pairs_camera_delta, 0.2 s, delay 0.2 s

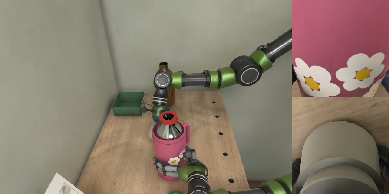R 70 158 972, 11 83 54, 33 -55 77, 112, tips 0 -66 145, 12 63 146, -12 64 147. L 92 210 780, -49 -26 83, 85 -37 38, 104, tips 0 59 146, 12 -62 146, -12 -62 146. Camera 686, -11 -83 -54

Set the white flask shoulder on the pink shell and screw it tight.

R: position x=-9 y=-40 z=-27 rotation rx=+0.2 ry=+1.2 rz=+0.7 grip=-18 thumb thumb_x=+0 thumb_y=+41 thumb_z=+0 index index_x=+0 index_y=-32 index_z=+2 middle middle_x=+0 middle_y=-31 middle_z=+2 | L: position x=+0 y=+0 z=+0 rotation rx=+0.1 ry=+0.1 rz=-0.2 grip=-15 thumb thumb_x=+0 thumb_y=-44 thumb_z=-4 index index_x=+0 index_y=+39 index_z=+0 middle middle_x=+0 middle_y=+40 middle_z=+0
